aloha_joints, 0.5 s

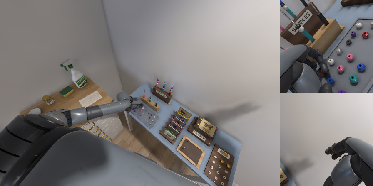R joints 53 144 -56 111 -44 53 167, 422 -435 1374, 0 0 -100, 100 0 0, 96, tips 17 -13 122, 29 106 123, 6 107 125, -18 107 121. L joints 10 46 -47 95 41 -32 -1, 496 199 820, 0 0 -100, -76 65 0, 11, tips 17 -27 108, 26 -65 109, 6 -44 75, -13 -40 66. Torso joints 825. Base. Head 22 53. Camera 120 28 1572, 56 23 -80, 37 -93 0
[0.166, 0.811, -0.824, 1.651, 0.713, -0.550, -0.020, 0.11, 0.017, -0.027, 0.108, 0.026, -0.065, 0.109, 0.006, -0.044, 0.075, -0.013, -0.040, 0.066, 0.933, 2.506, -0.971, 1.935, -0.775, 0.920, 2.907, 1.00, 0.017, -0.013, 0.122, 0.029, 0.106, 0.123, 0.006, 0.107, 0.125, -0.018, 0.107, 0.121, 0.825, 0.000, 0.000, 0.000, 0.382, 0.922]

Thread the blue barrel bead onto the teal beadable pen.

[0.172, 0.774, -0.839, 1.586, 0.708, -0.518, -0.035, 0.10, 0.017, -0.029, 0.108, 0.026, -0.064, 0.109, 0.006, -0.044, 0.075, -0.013, -0.040, 0.066, 0.932, 2.505, -0.970, 1.935, -0.775, 0.920, 2.907, 1.00, 0.017, -0.013, 0.122, 0.029, 0.106, 0.124, 0.006, 0.107, 0.125, -0.018, 0.107, 0.121, 0.825, 0.000, 0.000, 0.000, 0.381, 0.922]
